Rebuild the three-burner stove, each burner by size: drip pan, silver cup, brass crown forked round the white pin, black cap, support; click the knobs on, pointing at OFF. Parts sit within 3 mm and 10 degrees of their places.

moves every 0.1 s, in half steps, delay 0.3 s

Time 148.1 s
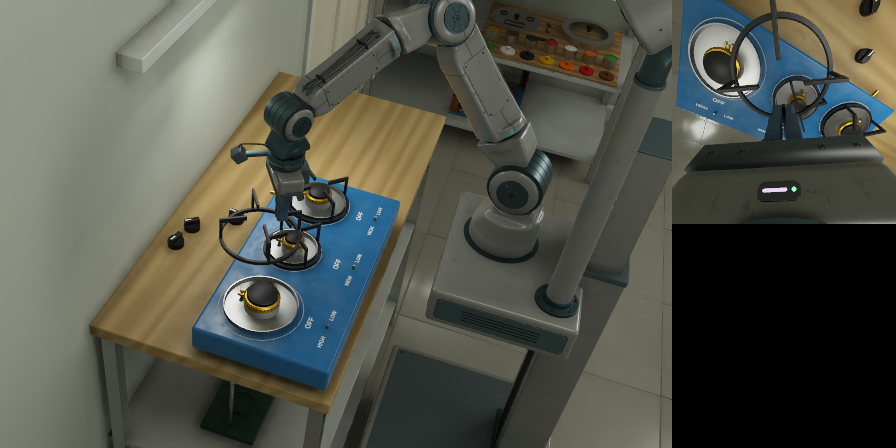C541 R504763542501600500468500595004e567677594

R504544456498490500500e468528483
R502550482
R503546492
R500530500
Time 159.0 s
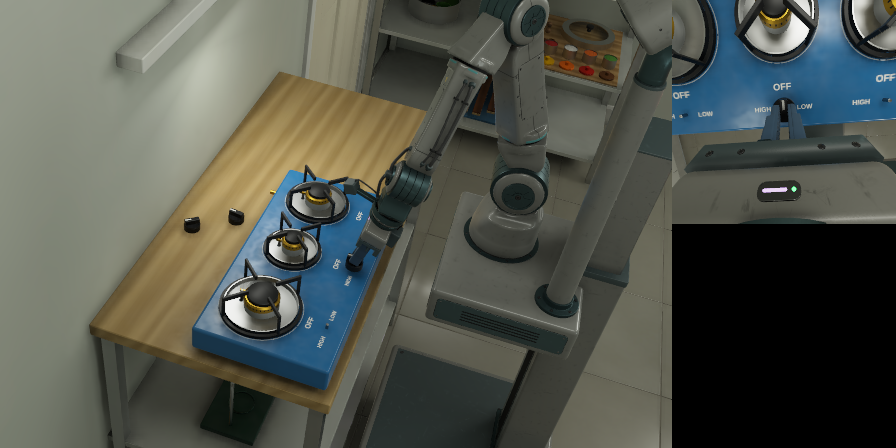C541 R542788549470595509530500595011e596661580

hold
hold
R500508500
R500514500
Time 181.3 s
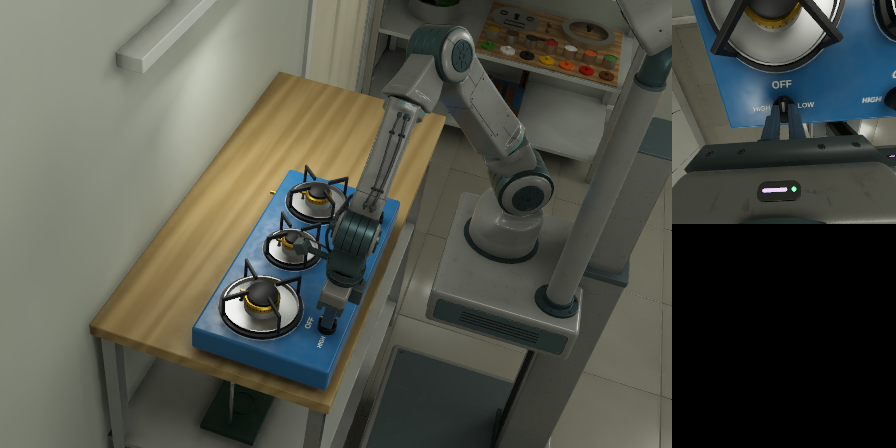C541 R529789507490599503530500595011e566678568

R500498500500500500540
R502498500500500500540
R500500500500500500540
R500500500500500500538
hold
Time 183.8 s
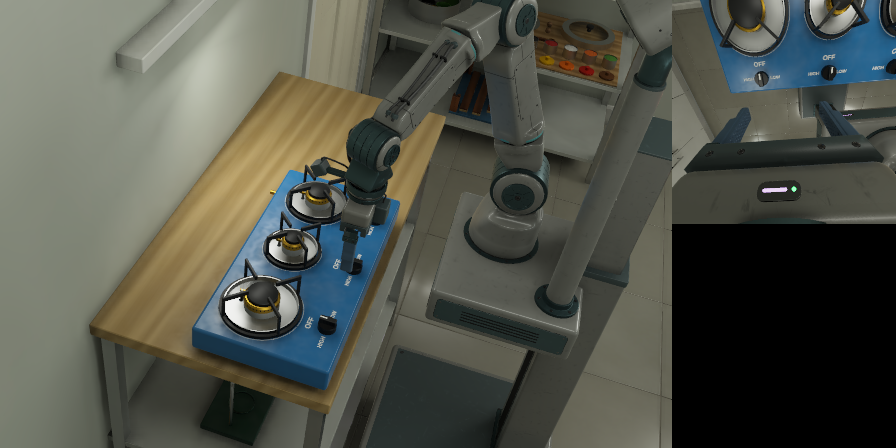C541 R538754519500600500530500595100e592662581

hold
hold
hold
hold
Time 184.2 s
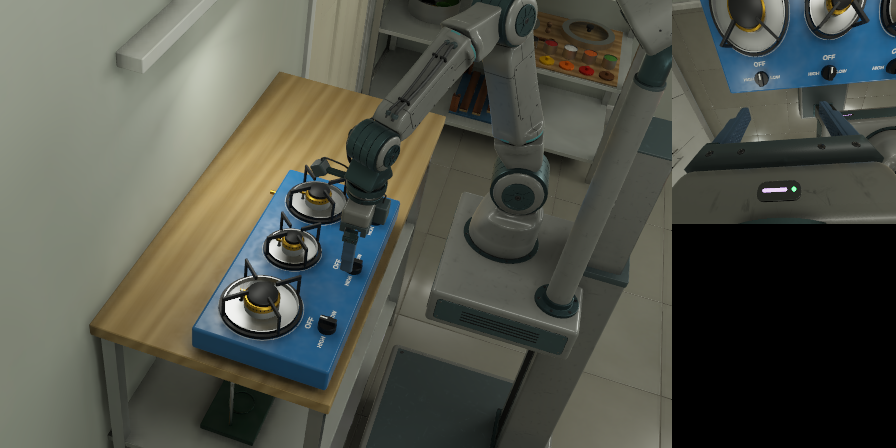C541 R538754519500600500530500595100e592662581

hold
hold
hold
hold
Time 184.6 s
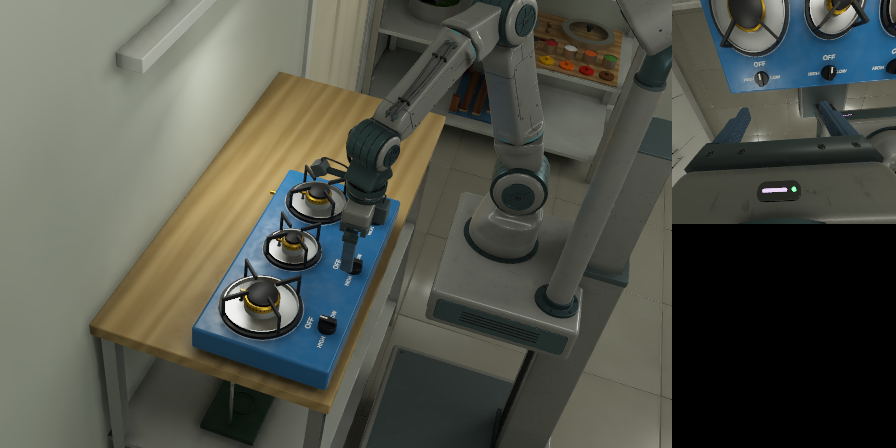C541 R538754519500600500530500595100e592662581

done
